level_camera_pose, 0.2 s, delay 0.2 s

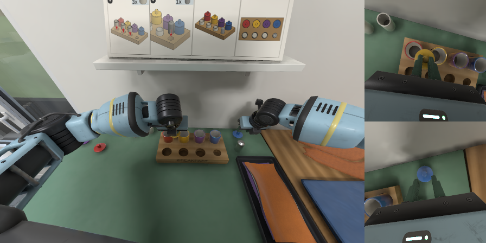R 304 436 423, 2 89 46, 100 -1 -3, 32. L -35 390 373, 1 89 46, 100 0 -2, 15. Base. Head 8 42. Camera 507, 0 67 74, 100 0 0
R576609356502589546600499497032 L491597343501589546600500498015 B500500500 E500500

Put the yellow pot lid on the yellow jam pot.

L499598346501588547600500498011
